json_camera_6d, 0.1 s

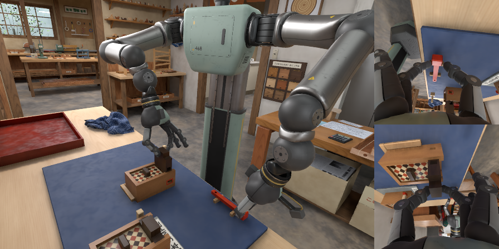R -80 85 665, 23 97 6, 78 -22 59, 17, tips 0 -19 144, 23 77 145, 0 15 146, -23 78 145. L 159 231 551, -23 76 61, -77 24 -59, 24, tips 0 23 144, 23 -98 134, 0 -18 145, -23 -101 131. Base. Camera 460, 5 -93 -37
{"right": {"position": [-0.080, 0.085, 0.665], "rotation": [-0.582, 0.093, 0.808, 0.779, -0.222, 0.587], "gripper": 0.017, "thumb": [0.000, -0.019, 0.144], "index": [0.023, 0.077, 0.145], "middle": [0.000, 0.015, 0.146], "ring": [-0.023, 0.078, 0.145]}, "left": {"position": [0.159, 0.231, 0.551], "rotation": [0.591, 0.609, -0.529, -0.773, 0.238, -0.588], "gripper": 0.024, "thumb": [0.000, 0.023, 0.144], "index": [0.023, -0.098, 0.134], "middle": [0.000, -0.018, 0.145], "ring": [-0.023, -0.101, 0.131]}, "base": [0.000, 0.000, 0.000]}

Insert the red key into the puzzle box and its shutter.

{"right": {"position": [-0.080, 0.106, 0.674], "rotation": [-0.582, 0.094, 0.808, 0.778, -0.222, 0.587], "gripper": 0.002, "thumb": [0.000, 0.004, 0.133], "index": [0.023, 0.077, 0.145], "middle": [0.000, -0.020, 0.124], "ring": [-0.023, 0.078, 0.145]}, "left": {"position": [0.159, 0.241, 0.556], "rotation": [0.591, 0.608, -0.530, -0.772, 0.237, -0.589], "gripper": 0.022, "thumb": [0.000, 0.020, 0.145], "index": [0.023, -0.103, 0.129], "middle": [0.000, -0.017, 0.147], "ring": [-0.023, -0.103, 0.129]}, "base": [0.000, 0.000, 0.000]}
